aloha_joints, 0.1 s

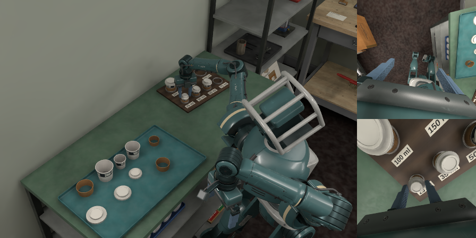R joints 72 127 -97 70 -72 74 -140, 16 -750 60, 0 0 -100, -98 18 0, 43. L joints 156 31 -121 85 -37 105 -134, 377 176 428, 0 0 -100, 0 -100 0, 110. Torso joints 369. Base. Camera 820 736 1422, -34 -66 -67, -90 44 2
[2.729, 0.536, -2.109, 1.487, -0.650, 1.834, -2.340, 1.00, 1.250, 2.213, -1.692, 1.221, -1.252, 1.290, -2.437, 0.39, 0.369, 0.000, 0.000, 0.000]

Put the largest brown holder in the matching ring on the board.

[2.729, 0.537, -2.109, 1.489, -0.651, 1.833, -2.340, 1.00, 1.236, 2.223, -1.667, 1.230, -1.250, 1.305, -2.434, 0.39, 0.370, 0.000, 0.000, 0.000]
